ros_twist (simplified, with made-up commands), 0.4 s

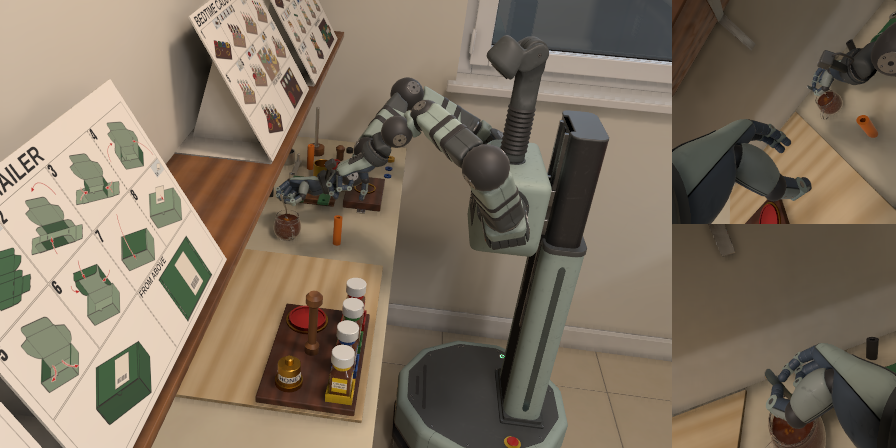R 625 78 102, 50 76 -42, 83 -56 -3, 1, tips 15 28 91, 16 46 91, 6 37 54, -9 36 48. L 442 198 211, 0 0 -100, -100 1 0, 46, tips 13 -10 104, 20 -69 106, 5 -69 105, -9 -34 55. Base. Camera 330 1644 977, 8 -86 -51, -99 -13 6

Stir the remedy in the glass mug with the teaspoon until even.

right_twist: {linear: {x: -0.027, y: 0.034, z: -0.002}, angular: {x: 0.00, y: 0.00, z: 0.00}}
right_gripper: {position: 0.000}
right_thumb: {thumb_x: 0.000, thumb_y: 0.000, thumb_z: 0.000}
right_index: {index_x: 0.000, index_y: 0.000, index_z: 0.000}
right_middle: {middle_x: 0.000, middle_y: 0.000, middle_z: 0.000}
right_ring: {ring_x: 0.000, ring_y: 0.000, ring_z: 0.000}
left_twist: {linear: {x: 0.000, y: 0.000, z: 0.000}, angular: {x: 0.00, y: 0.00, z: 0.00}}
left_gripper: {position: 0.047}
left_thumb: {thumb_x: 0.000, thumb_y: 0.000, thumb_z: 0.000}
left_index: {index_x: 0.000, index_y: 0.000, index_z: 0.000}
left_middle: {middle_x: 0.000, middle_y: 0.000, middle_z: 0.000}
left_ring: {ring_x: 0.000, ring_y: 0.000, ring_z: 0.000}
cmd_vel: {linear: {x: 0.000, y: 0.000}, angular: {z: 0.000}}
